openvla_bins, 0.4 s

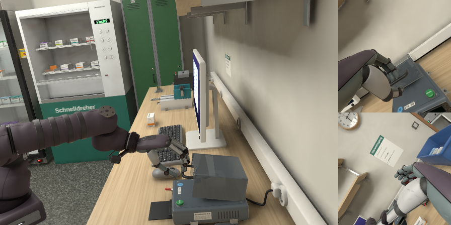R -462 106 429, 66 -42 63, 73 14 -67, 114, tips 15 -24 137, 21 109 141, 4 109 141, -13 110 136, -28 111 118. L 28 177 843, 62 75 22, -78 59 22, 22, tips 15 -24 140, 21 -60 140, 4 -60 140, -12 -61 136, -27 -64 121. Camera 569, -11 -95 -30

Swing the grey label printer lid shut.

128 128 128 128 128 128 255 128 128 128 128 128 128 128 128 128 128 128 128 128 128 128 124 140 132 128 128 128 47 128 128 128 128 128 128 128 128 128 128 128 128 128 128 128
